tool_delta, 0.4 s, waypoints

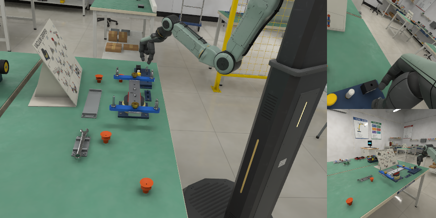R -34 536 1504, -3 100 2, -69 -3 72, 13, tips 19 34 149, 21 79 150, 8 52 89, -13 48 79. Base. Camera 1432, 6 48 87, 99 -11 0

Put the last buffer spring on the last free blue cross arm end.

R454518513499499512499t500500500i499499500m500499499r500500500 B500500500
